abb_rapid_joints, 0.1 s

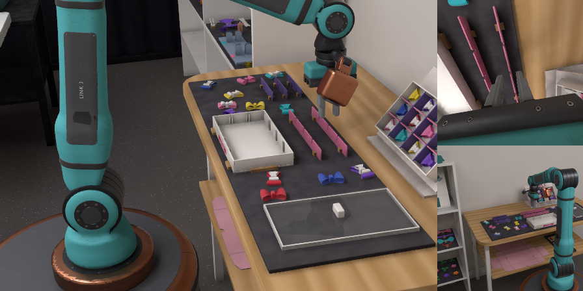R joints -17 0 113 0 66 83, 611 164 70, 0 0 -100, 91 41 0, 24. Camera 676 -1183 658, -22 87 -45, 97 22 -5
MoveAbsJ [-16.6,0.5,113.1,-0.1,66.2,82.7], vmax, fine, tool0;
g_MoveTo 24.2;

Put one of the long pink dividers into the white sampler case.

MoveAbsJ [-16.6,0.5,113.3,-0.1,66.0,82.6], vmax, fine, tool0;
